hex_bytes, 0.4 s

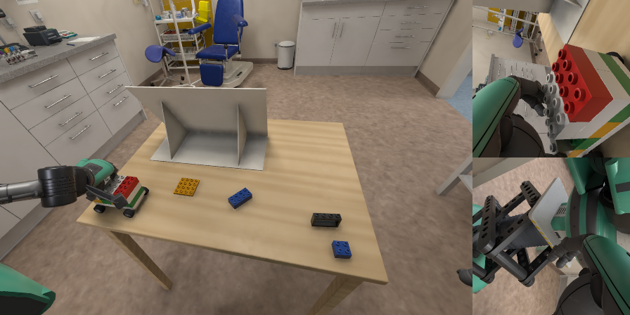R 211 251 28, -43 88 21, -44 0 -90, 76, tips 15 1 124, 24 92 125, 6 92 125, -10 40 66, -21 39 60. L -416 423 366, -52 84 15, -15 9 -99, 56, tips 10 -13 124, 23 -84 125, 4 -83 124, -10 -43 56, -22 -42 51. Base. Head 20 32. Camera 490, -5 67 74, 100 7 0

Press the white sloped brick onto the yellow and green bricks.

8008008008008008003538008008008008008008008008008008008008008008007B37EF7938008008009237D18CB83B80C78C8117F27AA81A800800800800800800800800800800800
